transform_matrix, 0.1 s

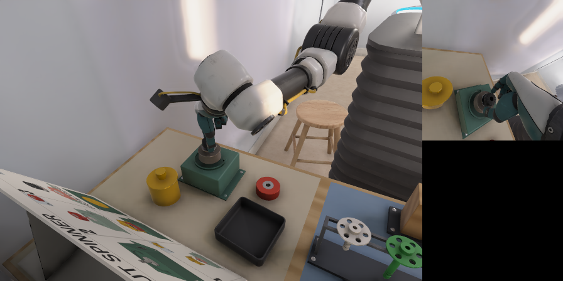R 527 -342 121, 0 0 -100, -60 -80 0, 22, tips 15 21 125, 15 73 125, 6 43 74, -10 40 66, -22 39 59. Base. Camera 861 -9 486, -57 -55 -61, -65 76 -8
matrix: 0.802 -0.597 0.005 0.527 -0.597 -0.802 -0.002 -0.342 0.005 -0.001 -1.000 0.121; gripper: 0.022; thumb: 0.015 0.021 0.125; index: 0.015 0.073 0.125; middle: 0.006 0.043 0.074; ring: -0.010 0.040 0.066; little: -0.022 0.039 0.059
base: 0.000 0.000 0.000

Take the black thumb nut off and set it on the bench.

matrix: 0.807 -0.591 0.004 0.527 -0.591 -0.807 -0.001 -0.342 0.003 -0.002 -1.000 0.121; gripper: 0.021; thumb: 0.015 0.024 0.125; index: 0.015 0.071 0.125; little: -0.021 0.039 0.060
